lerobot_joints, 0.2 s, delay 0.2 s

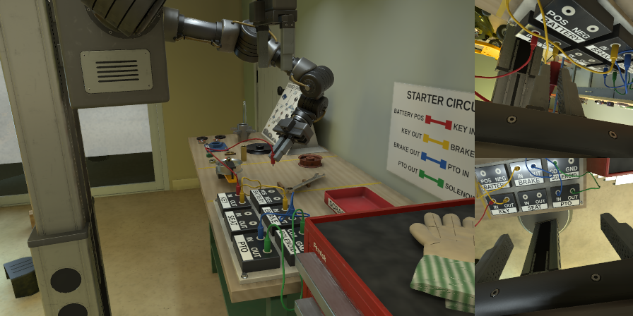R joints 141 26 -115 141 -54 28 -156, 344 -177 421, 0 0 -100, 0 -100 0, 110. L joints 82 0 -127 52 -72 65 159, 451 77 143, -72 -28 -63, 37 -93 0, 11. Torso joints 874. Base. Camera 54 -879 454, 27 92 -29, 96 -29 -3
{"right_j1.pos": 140.5, "right_j2.pos": 26.1, "right_j3.pos": -115.1, "right_j4.pos": 141.2, "right_j5.pos": -54.2, "right_j6.pos": 27.5, "right_j7.pos": -156.0, "right_grip.pos": 100, "left_j1.pos": 82.0, "left_j2.pos": 0.0, "left_j3.pos": -127.3, "left_j4.pos": 51.6, "left_j5.pos": -71.6, "left_j6.pos": 64.5, "left_j7.pos": 159.0, "left_grip.pos": 10, "t1.pos": 874.4, "forward.pos": 0.0, "left.pos": 0.0, "turn_left.pos": 0.0}

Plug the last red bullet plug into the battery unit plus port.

{"right_j1.pos": 140.4, "right_j2.pos": 26.0, "right_j3.pos": -115.1, "right_j4.pos": 141.2, "right_j5.pos": -54.2, "right_j6.pos": 27.4, "right_j7.pos": -156.0, "right_grip.pos": 100, "left_j1.pos": 74.8, "left_j2.pos": -4.7, "left_j3.pos": -134.2, "left_j4.pos": 40.9, "left_j5.pos": -66.4, "left_j6.pos": 69.4, "left_j7.pos": 158.5, "left_grip.pos": 0, "t1.pos": 875.1, "forward.pos": 0.0, "left.pos": 0.0, "turn_left.pos": 0.0}
